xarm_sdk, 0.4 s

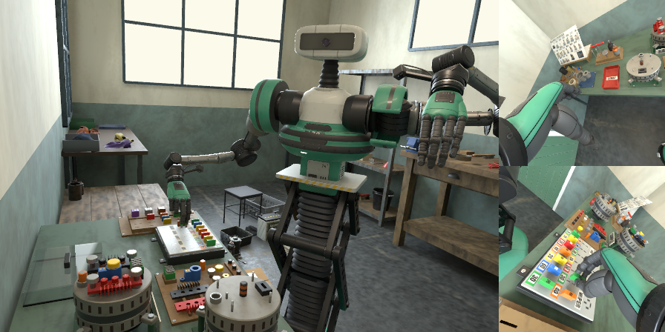R 253 -404 77, 6 6 -100, 58 81 8, 2, tips 16 39 123, 24 56 125, 6 56 125, -10 43 56, -22 41 51. L 379 330 439, 0 0 -100, -100 0 0, 96, tips 15 12 123, 21 -106 124, 4 -106 125, -13 -107 122, -28 -104 102. Base. Camera 1162 345 554, -86 -46 -22, -49 87 6
right.set_servo_cartesian([253.1, -403.7, 77.4, 175.2, 0.4, 144.3])
right.set_gripper_position(17)
right.move_thumb(16.3, 39.2, 123.2)
right.move_index(24.5, 56.2, 125.3)
right.move_middle(5.7, 56.1, 124.5)
right.move_ring(-9.7, 43.5, 55.6)
right.move_little(-21.9, 41.5, 50.8)
left.set_servo_cartesian([379.1, 330.1, 439.5, -179.9, 0.0, -89.9])
left.set_gripper_position(850)
left.move_thumb(15.1, 12.0, 123.1)
left.move_index(21.1, -105.7, 124.2)
left.move_middle(4.0, -106.2, 125.3)
left.move_ring(-12.5, -106.9, 121.5)
left.move_little(-28.1, -104.4, 102.2)
base.move(0.0, 0.0, 0.0)

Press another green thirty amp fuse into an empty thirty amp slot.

right.set_servo_cartesian([252.9, -406.0, 72.9, 173.8, 1.2, 145.2])
right.set_gripper_position(0)
right.move_thumb(21.3, 84.2, 93.2)
right.move_index(17.5, 29.2, 110.3)
right.move_middle(4.3, 33.2, 109.9)
right.move_ring(-9.8, 43.7, 55.4)
right.move_little(-21.4, 41.1, 51.6)
left.set_servo_cartesian([379.2, 330.0, 439.4, -179.9, 0.0, -89.9])
base.move(0.1, -0.1, 0.0)
